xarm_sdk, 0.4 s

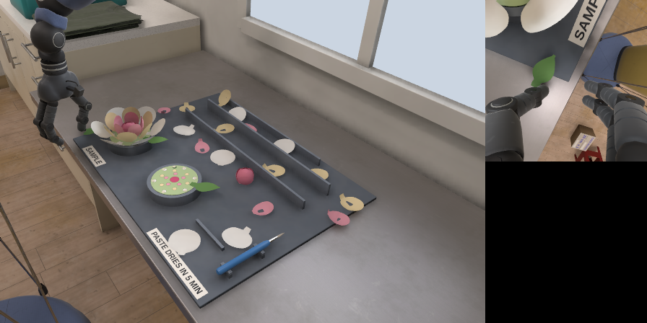R 422 1 24, -4 1 -100, -100 0 4, 63, tips 0 -43 177, 15 42 178, -15 42 178. Base. Camera -132 -900 634, 69 41 -60, 53 -85 3
arm.set_servo_cartesian([421.9, 0.5, 23.9, 177.5, 0.5, -90.1])
arm.set_gripper_position(350)
arm.move_thumb(0.0, -43.0, 176.7)
arm.move_index(15.2, 42.3, 178.1)
arm.move_middle(-15.2, 42.3, 178.2)
base.move(0.0, 0.0, 0.0)

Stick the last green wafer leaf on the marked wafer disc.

arm.set_servo_cartesian([431.3, -3.5, 22.8, 177.2, 0.6, -90.1])
arm.set_gripper_position(365)
arm.move_thumb(0.0, -46.0, 176.7)
arm.move_index(15.2, 42.0, 178.0)
arm.move_middle(-15.2, 42.4, 178.2)
